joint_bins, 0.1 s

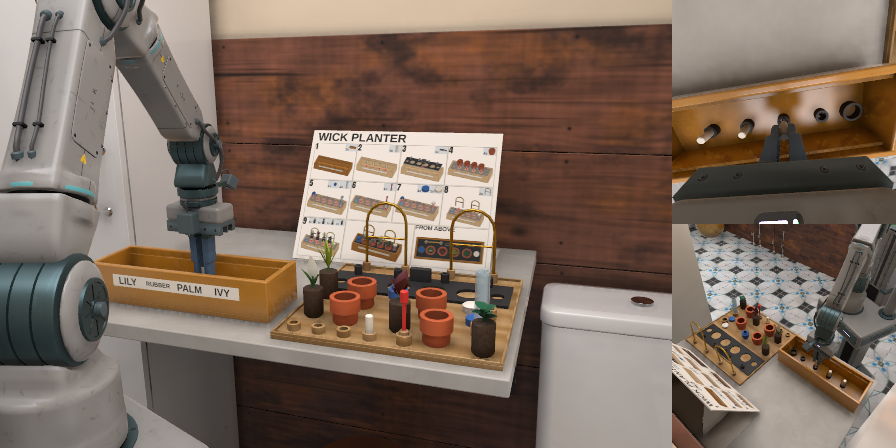R joints -39 25 -7 110 3 45 13, 452 256 65, 0 -1 -100, 30 -95 1, 11. Torso joints 492. Camera -190 -641 427, 72 65 -25, 67 -75 -2

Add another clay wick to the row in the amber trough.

127 129 127 129 129 126 127 0 128
